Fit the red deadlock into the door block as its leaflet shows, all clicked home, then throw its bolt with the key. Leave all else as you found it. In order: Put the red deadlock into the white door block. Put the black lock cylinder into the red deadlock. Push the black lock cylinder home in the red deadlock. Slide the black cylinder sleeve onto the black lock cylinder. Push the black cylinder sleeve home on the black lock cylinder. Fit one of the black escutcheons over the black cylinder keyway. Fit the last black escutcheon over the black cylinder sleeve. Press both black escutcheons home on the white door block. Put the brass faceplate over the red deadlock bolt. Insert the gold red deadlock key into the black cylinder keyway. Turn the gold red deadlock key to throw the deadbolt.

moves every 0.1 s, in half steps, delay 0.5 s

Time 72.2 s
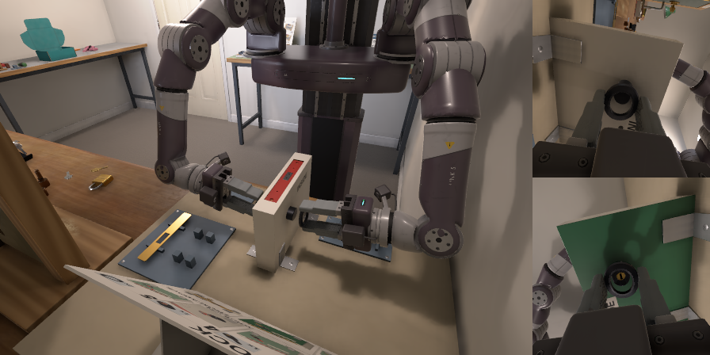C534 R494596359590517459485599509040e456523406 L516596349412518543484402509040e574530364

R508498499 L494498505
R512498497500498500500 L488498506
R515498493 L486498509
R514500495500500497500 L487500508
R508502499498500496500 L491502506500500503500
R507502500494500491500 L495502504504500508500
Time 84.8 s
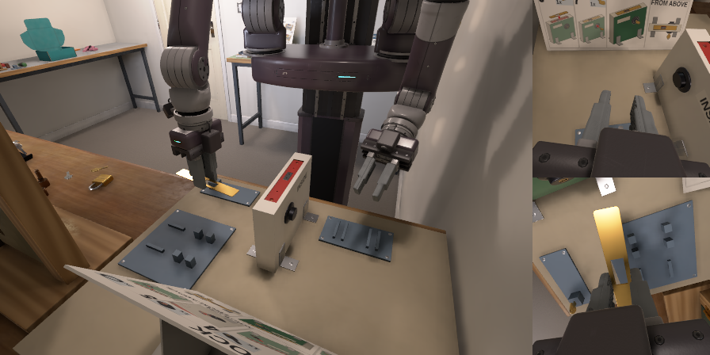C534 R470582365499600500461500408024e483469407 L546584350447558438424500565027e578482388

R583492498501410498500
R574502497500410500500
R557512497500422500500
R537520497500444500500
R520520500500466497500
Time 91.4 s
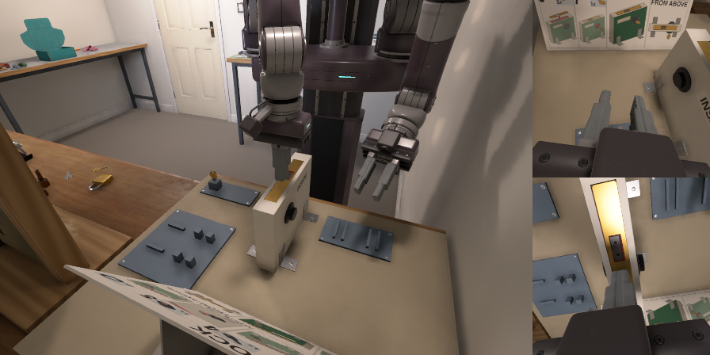C534 R505578359500600501590501457000e502468405 L546584350447558438424499565027e578482388

R449508557481554496500e477478525 Le502500501
R457512548487544498500
R460516545488538499500
R453524555493542502500
R440532565501548506500
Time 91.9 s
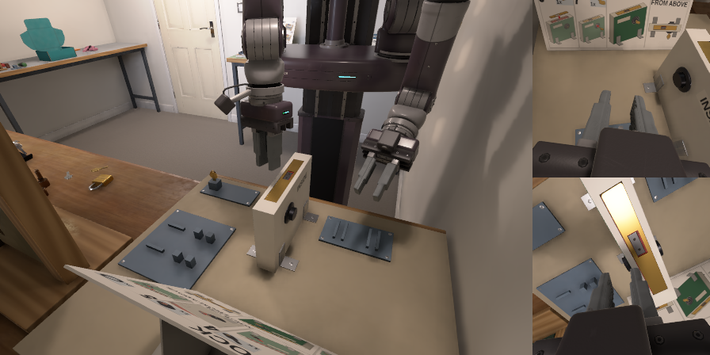C534 R496576369501599483565487425024e496459416 L546584350447558438424499565027e578482388

R435542572507552508500e473526486
R433548575513552509500e470536476
R433552578517552510500
R433552575522554511500
R438554571522552511500
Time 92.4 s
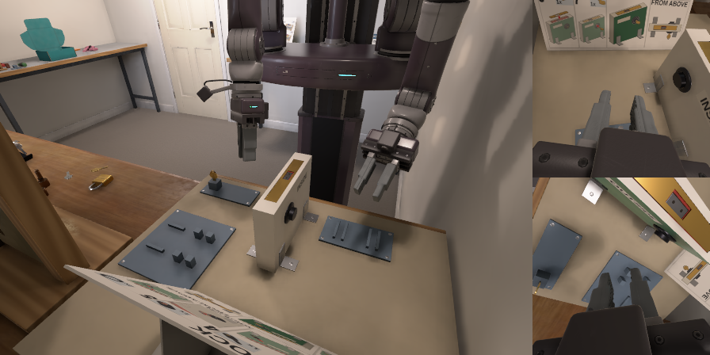C534 R484581383492596474529477407024e490459416 L546584350447558438424499565027e578482388

R446548567520548510500
R460538552517538507500e481546516
R475524534511524505500e489534515 Le500502500
R493512520506512502500e502518524
Re560548662 Le499500492
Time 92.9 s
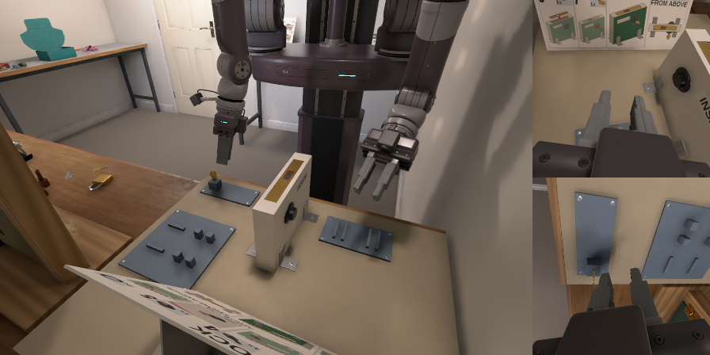C534 R466594402476597495482491402024e480470408 L546584350447558438424500565027e578482388

R502502501e559544654
Re556538644
Re554542646
Re554540646
Re554540646
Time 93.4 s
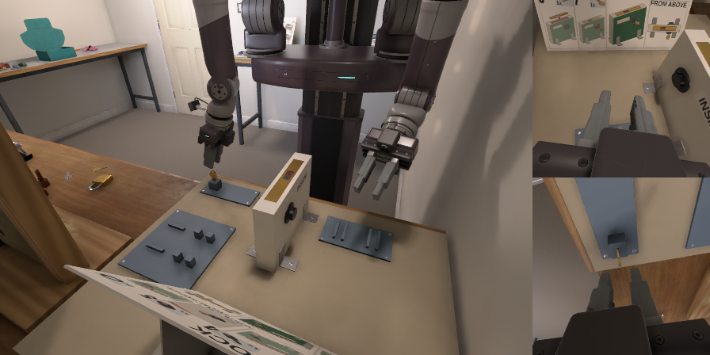C534 R458602412472595512458500409024e477478411 L546585350447558438424500565027e578482389

hold
hold
R499500502500500500490
R500506500
R502514501
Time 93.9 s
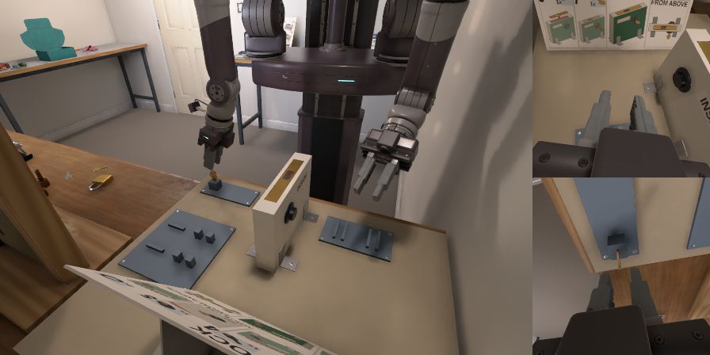C534 R458601412472595512459500409024e477477411 L546584350447558438424500565027e578482388

R502524501e495524486
R502530501e493530480
R502532501501502498500e491532481
R502528501e493528485
R500520503e495520489
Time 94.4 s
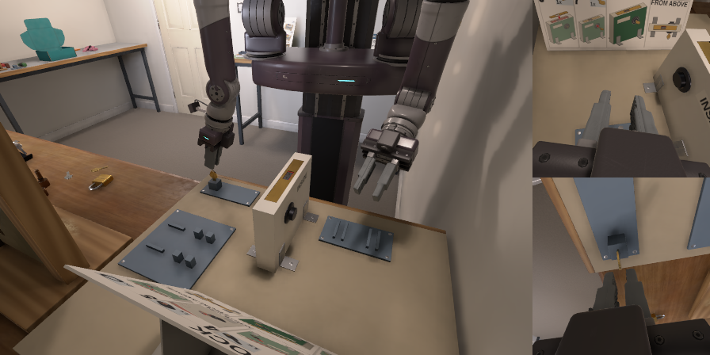C534 R458603412472595513459500409014e476479410 L546584350447558438424500565027e578482388

R502512501e498512493
Re500506497
hold
hold
hold
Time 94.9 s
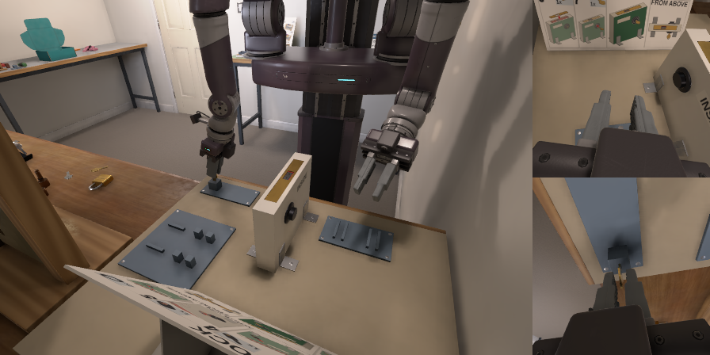C534 R458611412473595514458501409014e475486406 L546584350447558438424500565027e578482388

R499498502499500502486
hold
hold
hold
hold
R502492501
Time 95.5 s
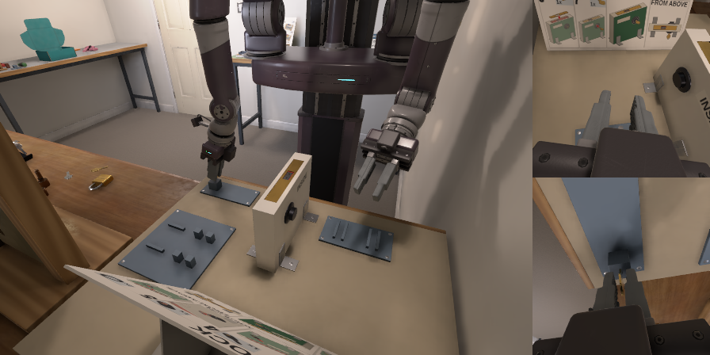C534 R458612412473595513458501409014e475487406 L546584350447558438424500565027e578482388

R500484503
R500470503
R500460500500498500500
R500456497498490506500
R498460493495480514500
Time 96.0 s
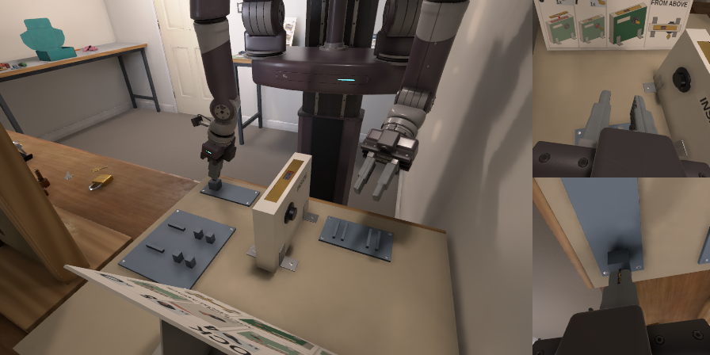C534 R458611412473595513458500409002e475487406 L546584350447558438424500565027e578482388

R499470484489466522500
R502480470481454526500
R509486454470450520500
R514488446463452513500
R521490441460456503500
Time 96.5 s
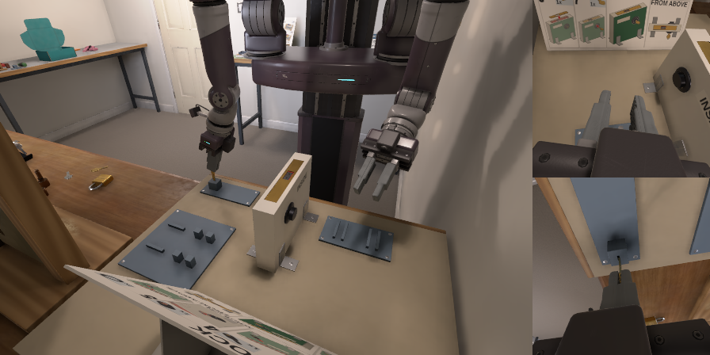C534 R458602411469595510463498407002e478478409 L546584350447558438424500565027e578482388

R525490439458460494500
R528490438456464485500
R531488441457466481500
R532488442455466477500
R533486445456466473500
